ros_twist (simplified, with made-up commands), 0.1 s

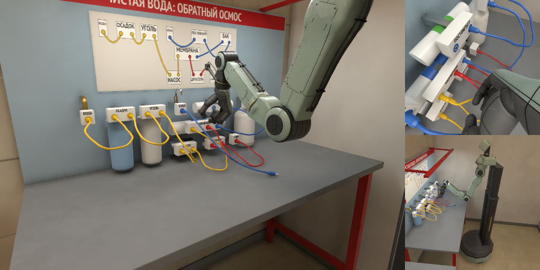R 602 -154 210, 49 41 -77, -14 -83 -54, 11, tips 22 35 128, 23 78 131, 8 53 89, -14 48 80. Base. Camera -41 609 396, 64 -73 -24, -76 -65 -1

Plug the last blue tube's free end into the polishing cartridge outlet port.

twist: {linear: {x: -0.217, y: -0.106, z: -0.158}, angular: {x: -0.99, y: 0.46, z: 0.64}}
gripper: {position: 0.011}
thumb: {thumb_x: 0.000, thumb_y: 0.000, thumb_z: 0.000}
index: {index_x: 0.000, index_y: 0.000, index_z: 0.000}
middle: {middle_x: 0.000, middle_y: 0.000, middle_z: 0.000}
ring: {ring_x: 0.000, ring_y: 0.000, ring_z: 0.000}
cmd_vel: {linear: {x: 0.000, y: 0.000}, angular: {z: 0.00}}
